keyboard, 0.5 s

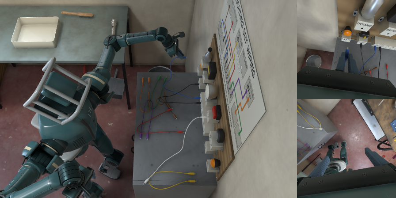R -254 1081 265, 0 100 0, -47 0 -88, 110. L 180 1272 1076, 58 81 -4, -7 0 -100, 10. Base. Camera 2421, -1 85 52, 100 1 0

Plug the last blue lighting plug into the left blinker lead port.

L> d41 f109 s5 q2 x10
